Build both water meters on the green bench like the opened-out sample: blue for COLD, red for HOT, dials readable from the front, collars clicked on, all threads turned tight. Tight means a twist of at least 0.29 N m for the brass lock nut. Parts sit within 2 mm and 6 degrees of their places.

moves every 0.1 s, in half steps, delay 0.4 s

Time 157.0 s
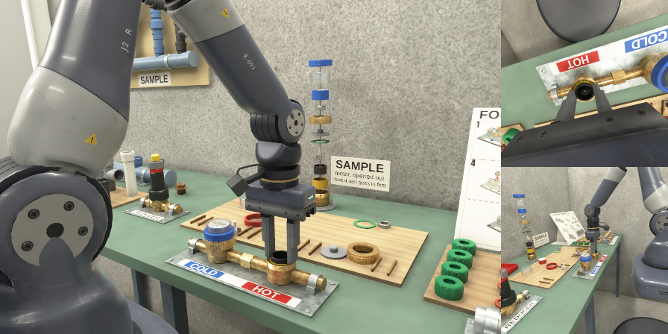C513 R510571392500600500420500560038e473444360

R487466525
R471472559
R459484589500500500479
R454498604
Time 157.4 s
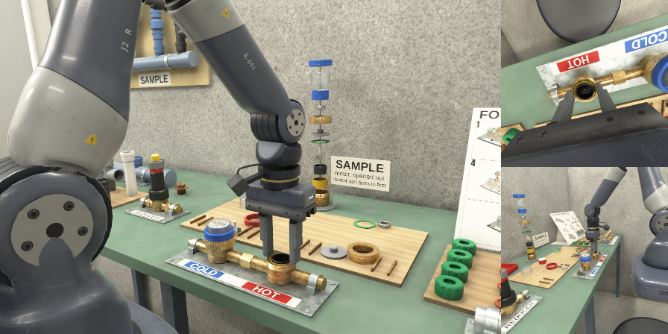C513 R510571392500600500420500560043e473444359

R450508607
R448512611
R453512602
R458512591
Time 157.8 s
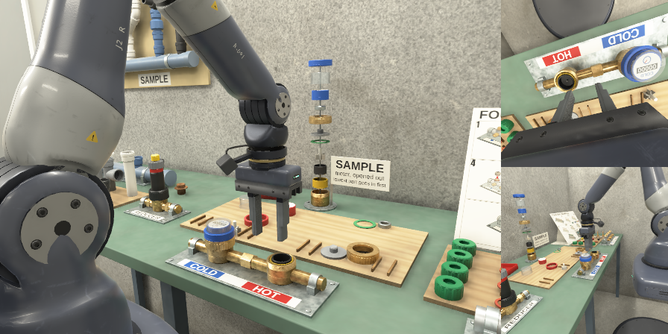C513 R505565404500600500420501560042e468443362

R468510573
R478506550
R488504527
R493502514
